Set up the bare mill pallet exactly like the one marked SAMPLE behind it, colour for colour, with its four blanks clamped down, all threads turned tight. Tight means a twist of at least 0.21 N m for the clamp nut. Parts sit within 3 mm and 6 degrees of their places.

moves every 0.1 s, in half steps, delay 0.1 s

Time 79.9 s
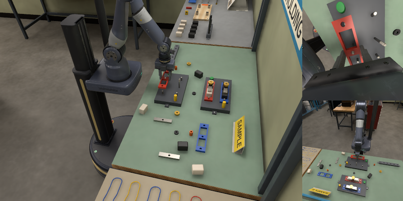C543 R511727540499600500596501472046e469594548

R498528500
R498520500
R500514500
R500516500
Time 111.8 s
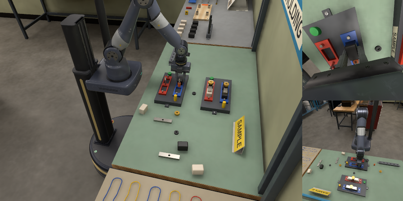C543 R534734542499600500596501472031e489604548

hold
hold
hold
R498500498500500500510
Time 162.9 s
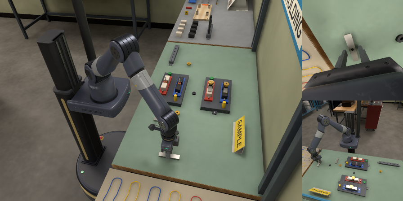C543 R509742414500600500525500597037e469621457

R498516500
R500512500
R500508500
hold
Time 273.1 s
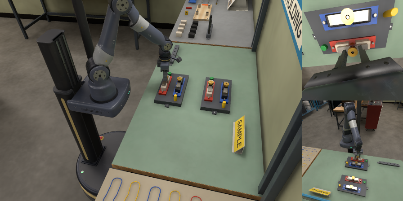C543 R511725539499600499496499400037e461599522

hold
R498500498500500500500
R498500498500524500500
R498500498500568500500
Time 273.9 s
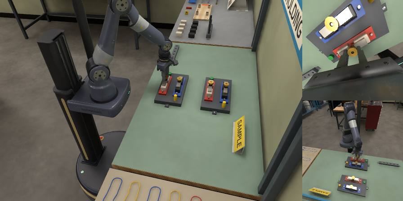C543 R511725539499600500439500421029e461599522

R498500498500606500500
R498500498500606500500
R498500498500606500500
R498500498500604500500
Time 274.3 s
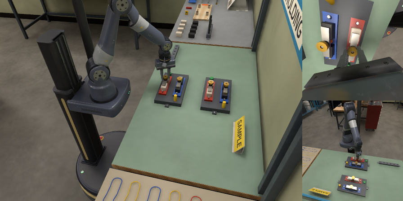C543 R511725539499600500401499489029e461599522

R498500498500606500500
R498500498500606500500
R498500498500606500500
R498500498500606500500
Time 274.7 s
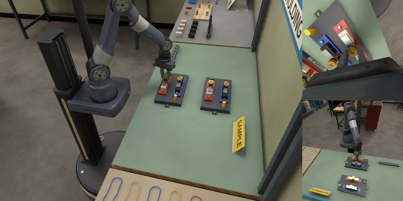C543 R511725539499600500422499563029e461599522

R500498500500606498500
R500498498500606498500
R500498498500604498500
R500498498500604498500
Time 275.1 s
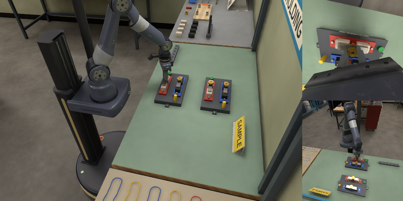C543 R511725539499600500492500600027e461599522

R500498498500606500500
R500498498500606500500
R500498498500604498500
R500498498500606498500
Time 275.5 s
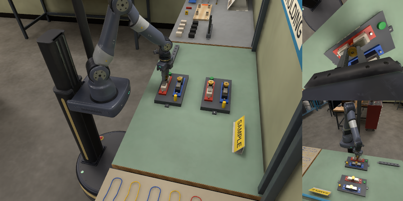C543 R511725539499600500564501577027e462599522

R500498498500584500500
R498498498500540500500
R498498498500514500500
hold
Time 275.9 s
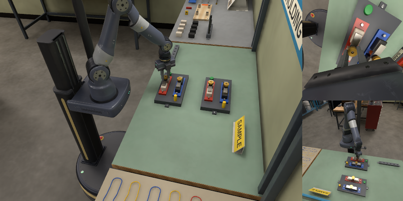C543 R511725539499600500592501540027e461599522

hold
R498498498500532500500
R498498498500556500500
R498498498500542500500
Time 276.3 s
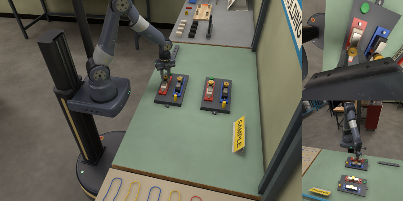C543 R511725539499600500597501525029e461599522

hold
hold
R498500500500546500500
R498500500500590500500
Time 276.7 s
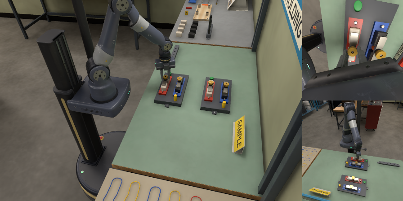C543 R511725539499600500600501510029e461599522

R500498498500604500500
R498498498500596500500
R498498498500560500500
R500500498500526500500
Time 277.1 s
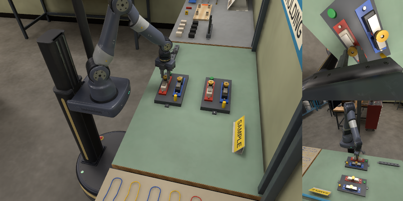C543 R511725539499600500581501441030e461599522

hold
hold
R500500500500500498510
R500500500500500498508
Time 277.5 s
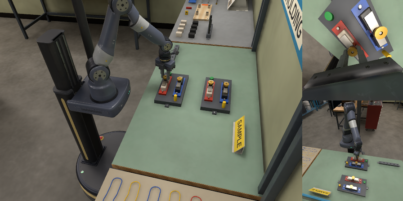C543 R511725539499600500579501439030e462599522

R498498498
hold
R498496498
R498486498
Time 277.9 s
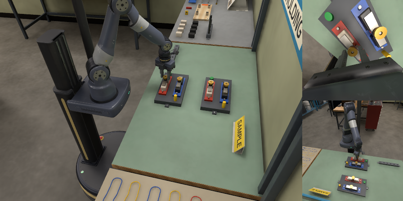C543 R511725539500600500579500439037e461599522

R496468500
R488448501500498500500
R480432505500496498517
R474422507500494498500
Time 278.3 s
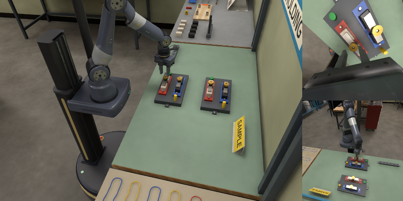C543 R509716540500600500580500440037e456597520

R470420507500494500533
R476438503
R484462503500498502500
R492482502
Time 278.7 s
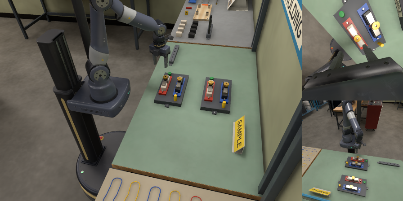C543 R504701541500600500582500442068e442592516

hold
hold
hold
R498500498
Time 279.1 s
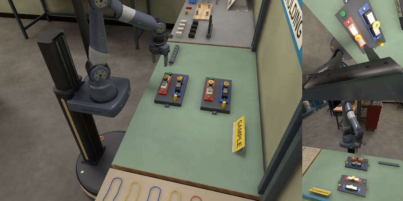C543 R504700541500600500582500443070e440591516

hold
hold
hold
hold
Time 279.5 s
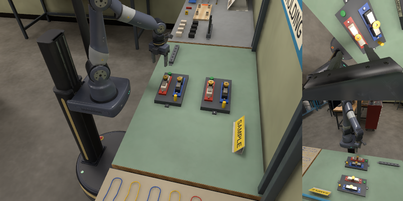C543 R503700541500600500582500443070e440591516

hold
hold
hold
hold
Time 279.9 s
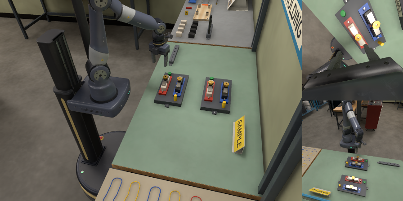C543 R503700541500600500582500443070e440591516

done
